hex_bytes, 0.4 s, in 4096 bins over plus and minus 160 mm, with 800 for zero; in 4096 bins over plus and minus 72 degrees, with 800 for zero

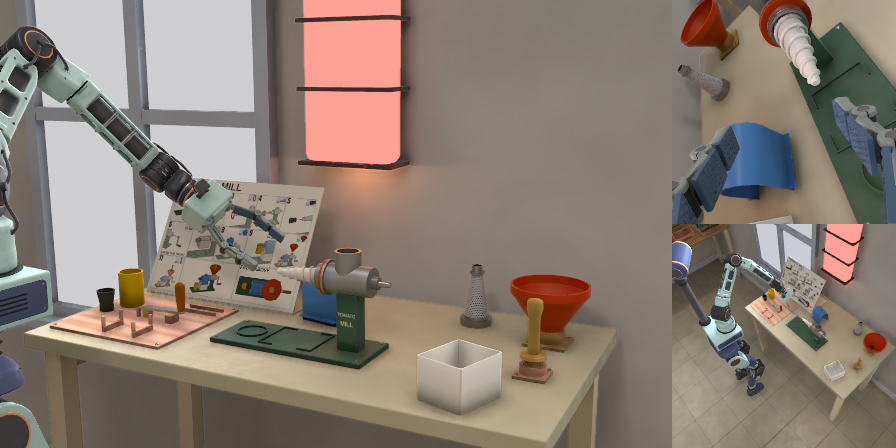R -157 393 1701, 80 55 -25, -52 43 -74, 89. Base. Camera 573, 0 20 98, 100 1 0

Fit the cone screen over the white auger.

6685FC72F72866F7E25BB800800800
